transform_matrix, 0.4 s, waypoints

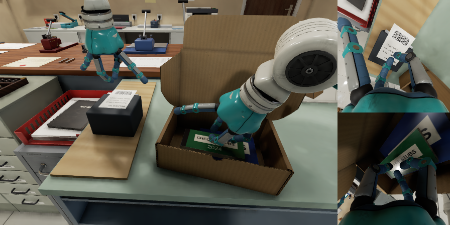R 455 10 812, 26 39 -88, -96 6 -26, 8, tips 0 -12 123, 25 0 113, 0 9 121, -96 0 108. L 513 292 891, 16 8 -98, 99 -5 16, 3, tips 0 8 123, 93 0 111, 0 -8 123, -97 0 108. Base. Head 17 33. Camera 163 26 1049, 80 24 -55, 29 -96 0
right matrix: 0.054 -0.964 0.262 0.455 -0.917 0.056 0.394 0.010 -0.394 -0.261 -0.881 0.812; gripper: 0.008; thumb: 0.000 -0.012 0.123; index: 0.025 0.000 0.113; middle: 0.000 0.009 0.121; ring: -0.096 0.000 0.108
left matrix: 0.035 0.986 0.164 0.513 0.996 -0.048 0.078 0.292 0.085 0.161 -0.983 0.891; gripper: 0.003; thumb: 0.000 0.008 0.123; index: 0.093 0.000 0.111; middle: 0.000 -0.008 0.123; ring: -0.097 0.000 0.108
base: 0.000 0.000 0.000
head: 0.297 0.581

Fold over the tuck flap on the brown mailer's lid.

right matrix: -0.066 -0.944 0.325 0.453 -0.817 0.238 0.526 0.010 -0.573 -0.231 -0.786 0.840; gripper: 0.010; index: 0.028 0.000 0.114; middle: 0.000 0.012 0.123; ring: -0.097 0.000 0.108
left matrix: 0.097 0.969 0.226 0.547 0.995 -0.100 0.002 0.293 0.024 0.225 -0.974 0.943; index: 0.096 0.000 0.109
